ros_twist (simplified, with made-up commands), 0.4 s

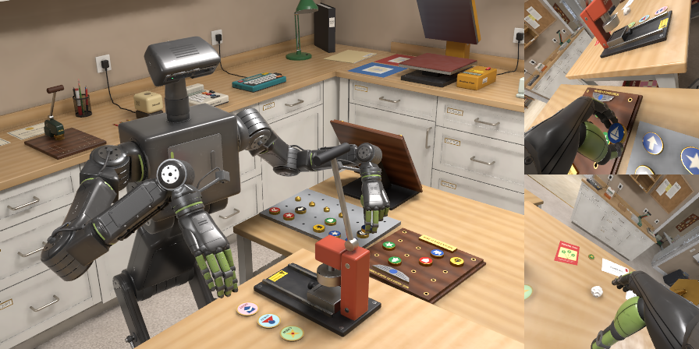R 505 -203 1114, 0 0 -100, 100 0 0, 96, tips 15 -12 123, 21 106 124, 4 106 125, -13 107 122, -28 104 102. L 265 489 887, -1 -1 -100, -84 54 0, 32, tips 14 -20 124, 24 -68 126, 6 -67 125, -10 -43 56, -22 -42 51. Base. Camera 1467 -764 1822, -75 53 -40, 59 80 -4

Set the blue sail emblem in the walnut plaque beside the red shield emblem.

right_twist: {linear: {x: 0.002, y: 0.001, z: -0.001}, angular: {x: 0.00, y: 0.00, z: 0.00}}
right_gripper: {position: 0.096}
right_thumb: {thumb_x: 0.000, thumb_y: 0.000, thumb_z: 0.000}
right_index: {index_x: 0.000, index_y: 0.000, index_z: 0.000}
right_middle: {middle_x: 0.000, middle_y: 0.000, middle_z: 0.000}
right_ring: {ring_x: 0.000, ring_y: 0.000, ring_z: 0.000}
right_little: {little_x: 0.000, little_y: 0.000, little_z: 0.000}
left_twist: {linear: {x: 0.269, y: -0.009, z: -0.001}, angular: {x: -0.01, y: 0.00, z: -0.03}}
left_gripper: {position: 0.017}
left_thumb: {thumb_x: 0.000, thumb_y: 0.000, thumb_z: 0.000}
left_index: {index_x: 0.000, index_y: 0.000, index_z: 0.000}
left_middle: {middle_x: 0.000, middle_y: 0.000, middle_z: 0.000}
left_ring: {ring_x: 0.000, ring_y: 0.000, ring_z: 0.000}
left_little: {little_x: 0.000, little_y: 0.000, little_z: 0.000}
cmd_vel: {linear: {x: 0.000, y: 0.000}, angular: {z: 0.000}}
